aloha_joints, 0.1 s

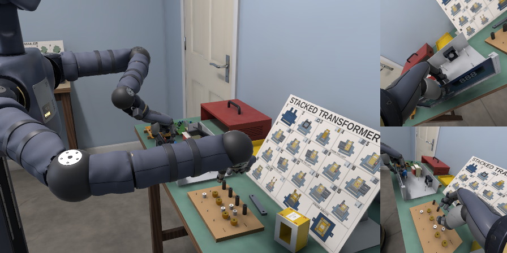R joints 74 46 -69 62 125 -71 -43, 620 -229 952, -20 37 -91, 57 80 21, 24, tips 15 27 125, 24 66 125, 6 66 125, -10 41 66, -21 39 60. L joints 92 25 -104 125 44 -100 117, 472 73 910, 13 6 -99, -95 -28 -14, 8, tips 15 -35 125, 24 -58 126, 6 -58 125, -10 -43 56, -22 -41 51. Torso joints 651. Base. Camera 477 -1007 1397, 7 93 -37, 100 -8 -2
[1.600, 0.441, -1.823, 2.182, 0.761, -1.748, 2.042, 0.08, 0.015, -0.035, 0.125, 0.024, -0.058, 0.126, 0.006, -0.058, 0.125, -0.010, -0.043, 0.056, -0.022, -0.041, 0.051, 1.289, 0.797, -1.199, 1.084, 2.175, -1.231, -0.749, 0.25, 0.015, 0.027, 0.125, 0.024, 0.066, 0.125, 0.006, 0.066, 0.125, -0.010, 0.041, 0.066, -0.021, 0.039, 0.060, 0.651, 0.000, 0.000, 0.000]

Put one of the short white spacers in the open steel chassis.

[1.600, 0.442, -1.823, 2.182, 0.761, -1.747, 2.042, 0.15, 0.015, -0.033, 0.125, 0.024, -0.062, 0.126, 0.006, -0.061, 0.125, -0.010, -0.041, 0.062, -0.022, -0.040, 0.055, 1.289, 0.797, -1.199, 1.084, 2.175, -1.231, -0.749, 0.25, 0.015, 0.028, 0.124, 0.024, 0.066, 0.126, 0.006, 0.066, 0.125, -0.010, 0.041, 0.065, -0.021, 0.039, 0.059, 0.651, 0.000, 0.000, 0.000]
